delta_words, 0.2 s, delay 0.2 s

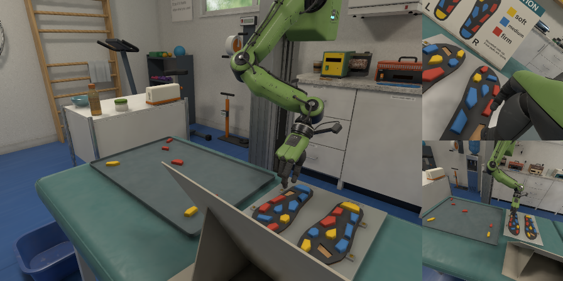R 224 387 656, -4 100 -4, -73 -6 -68, 19, tips 15 24 124, 16 71 125, 6 43 74, -10 40 66. Base. Camera 452, -1 36 93, 100 2 0

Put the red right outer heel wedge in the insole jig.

R left 1 close 1t500500500i500499500m500500500r500500500 B490501394
